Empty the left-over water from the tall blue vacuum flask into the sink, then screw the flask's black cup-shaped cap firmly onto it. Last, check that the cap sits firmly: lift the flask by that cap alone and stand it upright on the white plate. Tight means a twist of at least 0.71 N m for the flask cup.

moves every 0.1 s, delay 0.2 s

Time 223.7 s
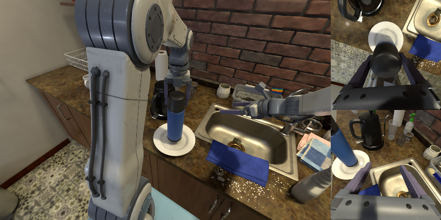C541 R574606376454557569583501555080e579526278 L515597370500600500599500489073e489512305

hold
L500499500
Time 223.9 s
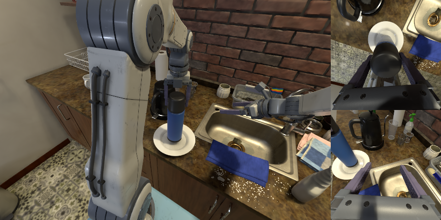C540 R573600376454557568583501556080e579521278 L514592370500600500600500490073e489506304

L500501500
L500503500
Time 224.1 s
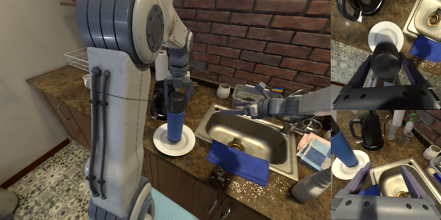C541 R574606376454557569583501555080e579526278 L515597370500600500599500489073e490512305

L500504500
L500505499
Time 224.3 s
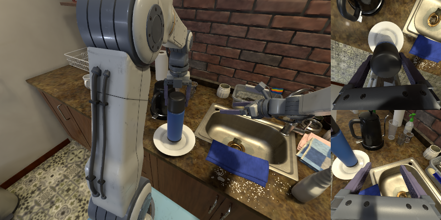C541 R574606376454557569583501555080e579526278 L515598370500600500599500489073e490512305

L500505499
L500506499
